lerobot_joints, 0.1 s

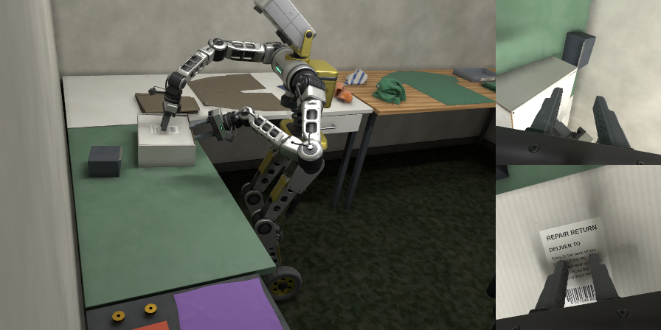R joints 94 1 -114 57 94 -64 -125, 582 0 111, 25 1 -97, 3 -100 0, 29. L joints 17 61 -33 135 10 -55 152, 474 217 193, 89 -18 -41, 42 2 91, 40. Torso joints 427. Base. Camera 646 1633 895, -23 -83 -50, -97 20 11
{"right_j1.pos": 93.9, "right_j2.pos": 1.1, "right_j3.pos": -113.6, "right_j4.pos": 57.0, "right_j5.pos": 94.5, "right_j6.pos": -64.3, "right_j7.pos": -124.6, "right_grip.pos": 26, "left_j1.pos": 17.0, "left_j2.pos": 61.0, "left_j3.pos": -33.4, "left_j4.pos": 134.9, "left_j5.pos": 10.2, "left_j6.pos": -54.8, "left_j7.pos": 152.2, "left_grip.pos": 37, "t1.pos": 426.8, "forward.pos": 0.0, "left.pos": 0.0, "turn_left.pos": 0.0}

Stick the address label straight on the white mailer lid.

{"right_j1.pos": 93.5, "right_j2.pos": 0.9, "right_j3.pos": -113.7, "right_j4.pos": 56.5, "right_j5.pos": 94.5, "right_j6.pos": -64.2, "right_j7.pos": -124.8, "right_grip.pos": 26, "left_j1.pos": 16.6, "left_j2.pos": 61.8, "left_j3.pos": -32.9, "left_j4.pos": 134.8, "left_j5.pos": 10.5, "left_j6.pos": -54.1, "left_j7.pos": 152.4, "left_grip.pos": 37, "t1.pos": 426.5, "forward.pos": 0.0, "left.pos": 0.0, "turn_left.pos": 0.0}
